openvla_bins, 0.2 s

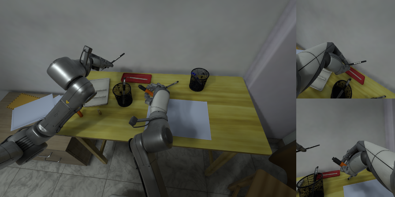R 4 -32 629, -35 -28 89, 51 -86 -7, 9, tips 16 33 135, 25 59 135, 5 59 134, -12 69 132. L -171 -150 650, 65 1 76, 61 58 -54, 0, tips 17 -44 134, 17 -60 135, 7 -49 68, -11 -46 60. Base. Camera 627, -6 -62 -78

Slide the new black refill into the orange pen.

128 128 128 128 128 128 0 128 128 128 128 128 128 128 128 128 128 128 128 141 128 115 132 133 156 0 128 128 128 128 128 128 128 128 128 128 128 128 128 128 128
